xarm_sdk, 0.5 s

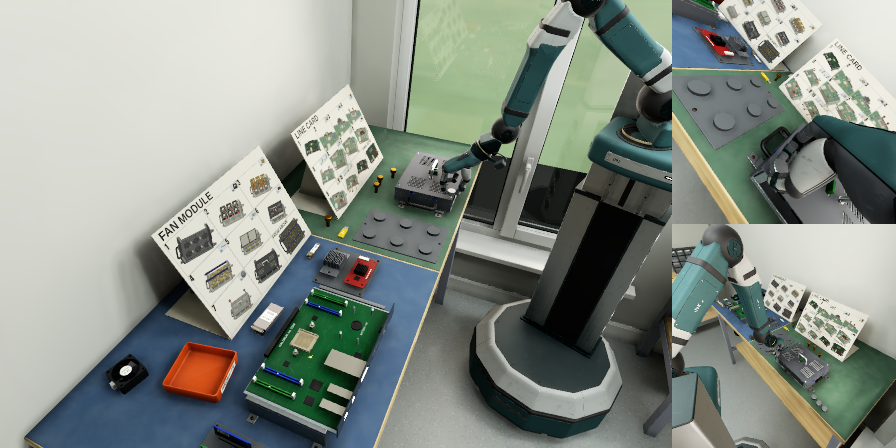R 327 -382 71, 0 0 -100, 54 -84 0, 9, tips 15 31 124, 16 65 125, 6 43 67. Base. Camera 1393 148 832, -57 -54 -62, -69 72 0
arm.set_servo_cartesian([326.8, -382.3, 70.9, -179.8, 0.0, 33.0])
arm.set_gripper_position(76)
arm.move_thumb(15.3, 30.5, 124.0)
arm.move_index(15.7, 64.8, 125.2)
arm.move_middle(6.2, 43.4, 66.7)
base.move(0.0, 0.0, 0.0)

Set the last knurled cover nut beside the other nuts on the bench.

arm.set_servo_cartesian([280.8, -398.0, 97.5, -179.8, -0.1, 27.1])
arm.set_gripper_position(0)
arm.move_thumb(15.5, 39.7, 121.7)
arm.move_index(16.5, 55.9, 123.1)
arm.move_middle(6.2, 44.5, 63.1)
base.move(-0.1, 0.0, 0.0)
